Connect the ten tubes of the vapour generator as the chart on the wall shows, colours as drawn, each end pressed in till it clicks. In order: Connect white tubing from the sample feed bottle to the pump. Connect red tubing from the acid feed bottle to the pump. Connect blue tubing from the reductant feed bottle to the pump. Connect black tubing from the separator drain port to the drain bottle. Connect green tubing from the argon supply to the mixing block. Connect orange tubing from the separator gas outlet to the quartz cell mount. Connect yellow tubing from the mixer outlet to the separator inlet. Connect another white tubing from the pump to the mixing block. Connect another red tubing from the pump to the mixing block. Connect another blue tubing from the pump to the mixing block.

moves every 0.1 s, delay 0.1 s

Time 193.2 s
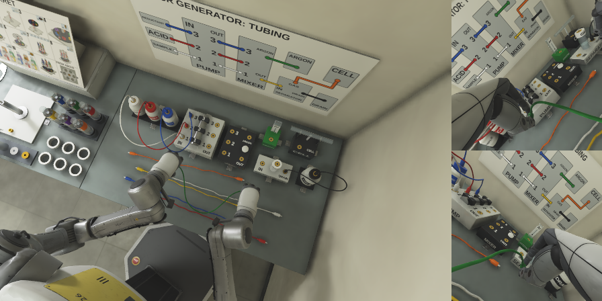C576 R531778282513595527532470590000t517539634i518561634m507548568r489547560e508749159 L465767305503598517450516415000t517461635i521439637m507452568r489453560e376750241

R515498526510509514500t503522492e501500521 L534501518495498486500t504475490i501527488e513499525
R515498526509509514500t503522492e509498521 L535504518494498486500i505526489e513498524
R515498527509510514500t503522492e511497522 L535507519494498486500e517499516
R515497527508510514500t503522491e513495523 L535508519494498486500e515497520
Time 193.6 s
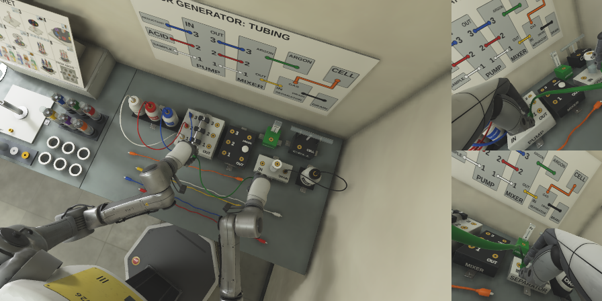C576 R537777294497592539550468580000t517539634i518561634m507548568r489547560e511749168 L481769313522597509455518412000t517461635i517439636m507452568r489453560e383750250

R516497527507510514500t503522491e516494524 L535510518493498486500e514496522
R516498527506511514500t503522491e517492525 L534512519493497486500e517496520
R515498528505511515500t503522492e513492528 L535513520493497486500e517495522
R515498528504511515500t503521492e510492530 L536514520492497487500e519493523
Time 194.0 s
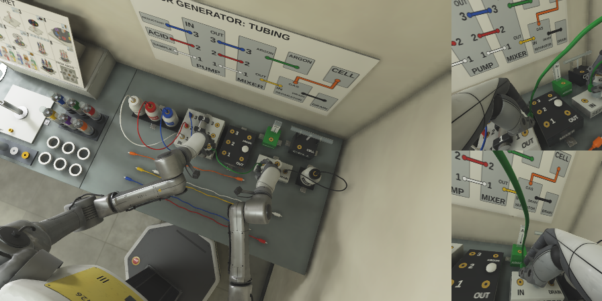C576 R543777307483586548569475568000t517539634i518561635m507548568r489547560e518746179 L498773322541591499462516409000t517461635i517439636m507452568r489453560e390748260

R515498529504511514500t503521492e513489531 L536515520492497487500e522492524
R516499530502512513500t503522492e514487533 L537515520492497489500e527491522
R517503531500513510500t503522492e511485538 L540516520493497492500e533487527
R515506531499513507500t503522492e507483540 L541515520495496495500e537483529
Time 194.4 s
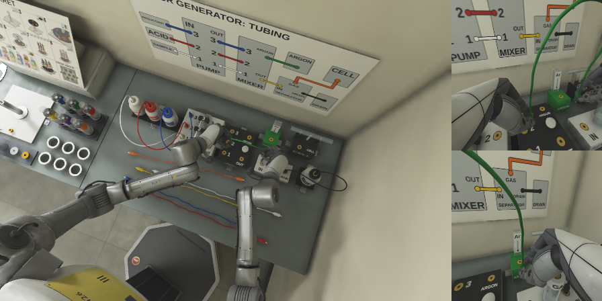C576 R550777321476580555583488554000t517539634i518561635m507548568r489547560e523740193 L516780330555583490468510406000t517461635i517439636m507452568r489453560e401743271

R513508528498511504500t503522491e501484539 L536513519497496498500e540483521
R510509523498509501500t503522491e494486536 L529511515498497500500
R507510515498507500500t503522491 L521511509498498501500
R503509509499505500500t503521492 L513510505499498501500
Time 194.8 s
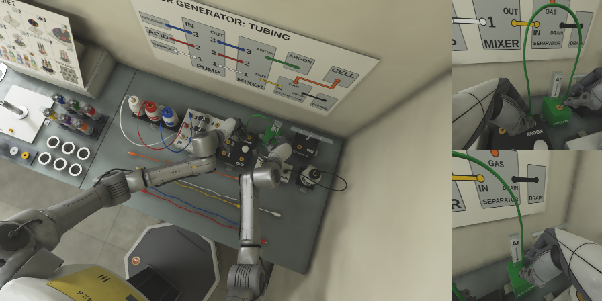C576 R555782332480581555591494542000t517539634i518561635m507548568r489547560e522735207 L529785338557582489472506404000t517461635i517439636m507452568r489453560e416737277

R500505504t503521492 L505505502
Rt502517494i503483493 Lt504479492i504522491
Rt501510497i501490496r500500499 Lt503486496i502515495
Rt501508498i501491497 Lt503488496i502513495
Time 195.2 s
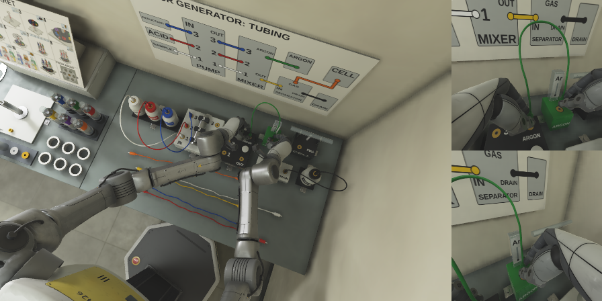C576 R555784333481581556591494540000t517539634i518561635m507548568r489547560e520734210 L531787339557582489474506404000t517461635i518439637m507452568r489453560e419737277

Rt501509497 Lt503487496
Lt503487496
Lt503487496
hold
